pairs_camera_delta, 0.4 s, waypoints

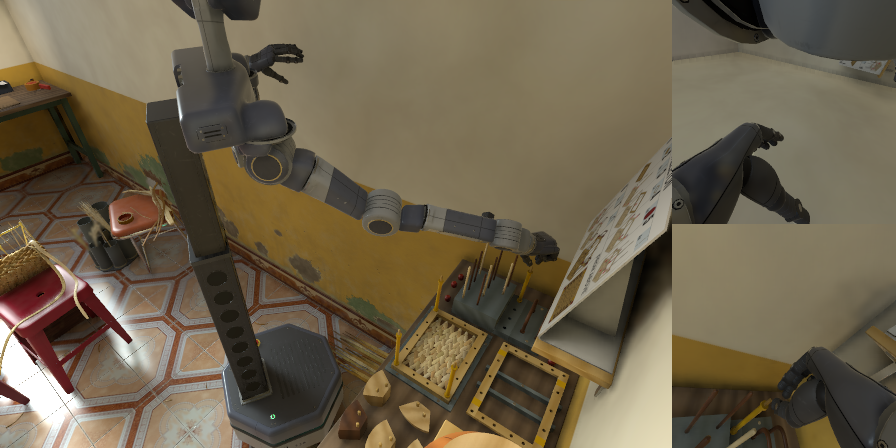R 563 101 1091, 30 66 69, 87 -48 9, 9, tips 15 30 124, 16 58 126, 5 49 122, -10 40 66, -22 39 60. L -146 -511 1280, 86 14 48, -50 33 80, 96, tips 15 12 123, 21 -106 124, 4 -106 125, -13 -107 122, -28 -104 102. Base. Camera 980, -5 -79 -62

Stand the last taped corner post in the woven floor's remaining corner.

R: position x=-1 y=+27 z=+22 rotation rx=+0.0 ry=+0.1 rz=+0.0 grip=+1 thumb thumb_x=+0 thumb_y=+0 thumb_z=+0 index index_x=+0 index_y=+0 index_z=+0 middle middle_x=+0 middle_y=+0 middle_z=+0 ring ring_x=+0 ring_y=+0 ring_z=-1 little little_x=+0 little_y=+0 little_z=+0 | L: position x=+1 y=+0 z=+0 | base forward=+0 left=+0 turn_left=+0.0
